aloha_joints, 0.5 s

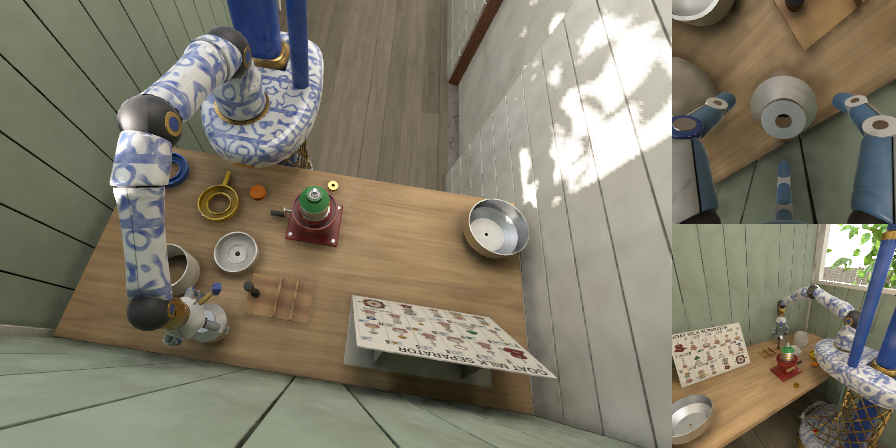R joints 3 66 14 58 -15 58 -12, 669 40 106, -1 0 -100, 92 40 -1, 119, tips 0 -67 147, 58 34 147, -59 34 147. Torso joints 574. Base. Camera 693 341 942, -39 -1 -92, -16 98 6
[0.052, 1.151, 0.247, 1.009, -0.263, 1.017, -0.213, 0.84, 0.000, -0.067, 0.147, 0.058, 0.034, 0.147, -0.059, 0.034, 0.147, 0.574, 0.000, 0.000, 0.000]

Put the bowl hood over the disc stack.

[0.042, 1.247, 0.232, 0.979, -0.270, 0.947, -0.212, 0.83, 0.000, -0.067, 0.146, 0.058, 0.034, 0.146, -0.058, 0.034, 0.146, 0.574, 0.000, 0.000, 0.000]
